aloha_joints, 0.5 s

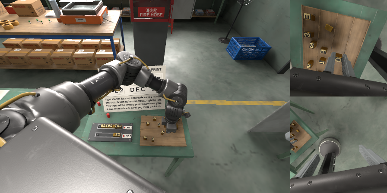R joints -35 145 34 124 -53 27 165, 441 -318 395, 0 0 -100, 0 -100 0, 110. L joints 76 8 -111 87 -67 -13 -76, 472 75 56, 1 0 -100, -91 -42 0, 19. Torso joints 912. Base. Head 28 50. Camera 118 36 744, 57 30 -77, 47 -88 0
[1.332, 0.143, -1.934, 1.518, -1.161, -0.221, -1.330, 0.17, -0.603, 2.527, 0.593, 2.157, -0.918, 0.464, 2.885, 1.00, 0.912, 0.000, 0.000, 0.000, 0.487, 0.871]

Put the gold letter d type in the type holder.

[1.305, 0.325, -1.864, 1.760, -1.239, -0.319, -0.670, 0.09, -0.603, 2.527, 0.593, 2.159, -0.918, 0.463, 2.886, 1.00, 0.912, 0.000, 0.000, 0.000, 0.485, 0.871]
